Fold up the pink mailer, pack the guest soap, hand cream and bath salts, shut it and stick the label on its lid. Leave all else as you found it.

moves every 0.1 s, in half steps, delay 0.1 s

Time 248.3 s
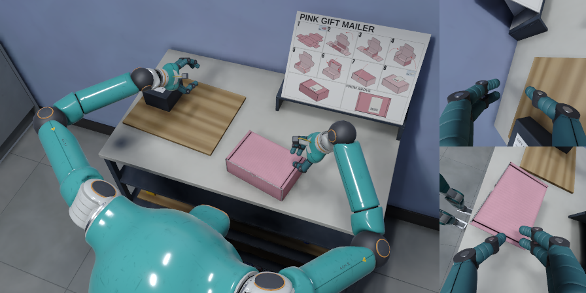C553 R538785447457585531513472595020t500480645i512519646m488518647e574764361 L451770536559547566502581441041t500530646i512471647m488471646e360734450

L391474583540492496500e472488478
L391476564538500500500e474482479
L395488544531508505500
L399490526527512509500e477486480
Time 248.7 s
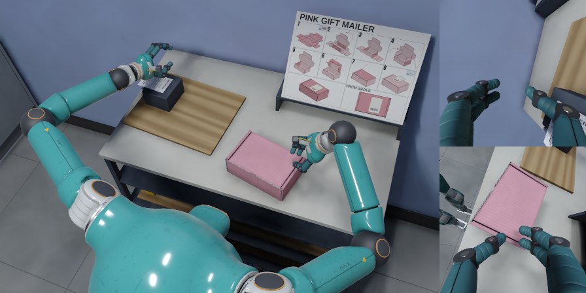C553 R538785447457585531513472595020t500480645i512519646m488518647e574764361 L428765551559527576502594465041t500530646i512471647m488471646e355730445

L405500510519516513500e476494478
L413510495512518516500e480492481
L420514485508518516500e485482483
L426518480503516516500e486486485
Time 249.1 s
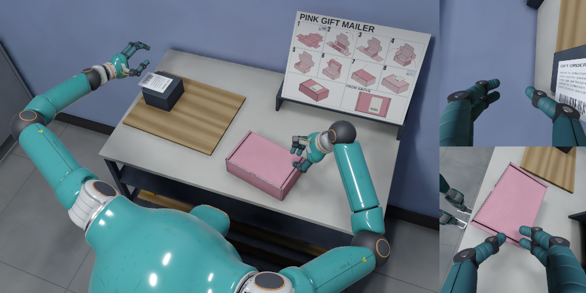C553 R538784447457585531513472595020t500480645i512519646m488518647e574764361 L408766550566526571488596476041t500530646i512471647m488471646e350727441

L434520478499516516500
L443522479494512516500
L456514481495510513500
L471510485495506509500
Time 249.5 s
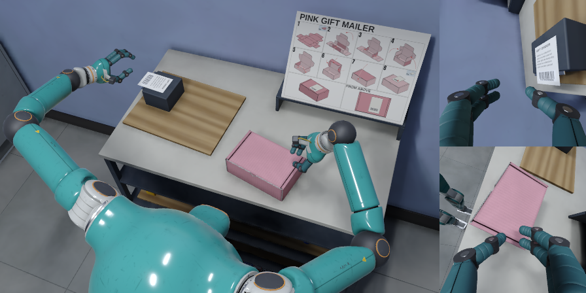C553 R538785447457585531513472595020t500480645i512519646m488518647e574764361 L396770545569535563475594476041t500530646i512471647m488471646e348725438

L485508492498504505500
L496502497
L500500500500500500500
hold
L500500500
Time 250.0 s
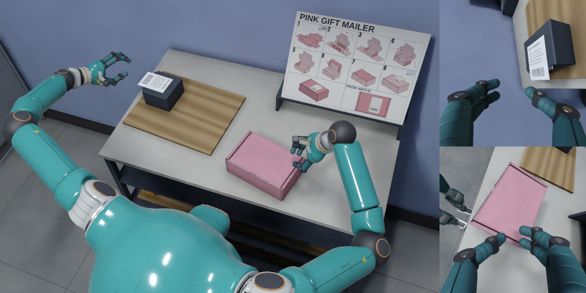C553 R538785447457585531513472595020t500480645i512519646m488518647e574764361 L393771544569537562472593475041t500530646i512471647m488471646e348725438

L500510500
L499548503
L499574503
L501552502
